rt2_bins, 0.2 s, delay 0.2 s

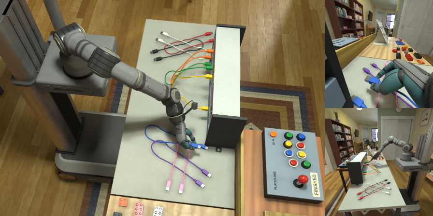R 552 -264 68, 64 -13 -76, -20 -98 0, 4, tips 13 27 104, 13 51 105, 6 37 56. Base. Camera 491 -824 1262, -6 51 -86, 99 12 0

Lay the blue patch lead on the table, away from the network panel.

0 118 145 155 130 128 131 255 129 130 128 128 127 128 128 129 127 128 128 128
